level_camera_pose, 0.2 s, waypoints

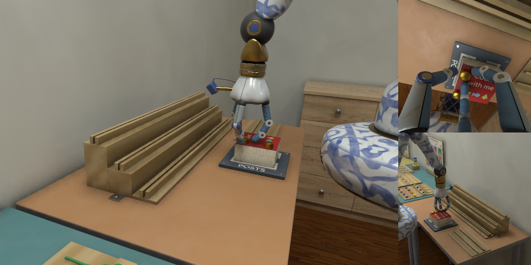R 124 224 661, -1 100 0, 57 1 82, 31, tips 0 -24 147, 20 12 146, -20 12 146. Base. Camera 301, 1 31 95, 100 -5 0
R531556415499600500557501582031t500500500i500500500m500500500 B500500500

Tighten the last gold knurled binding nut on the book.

R531556415499600500511500599031t500501500
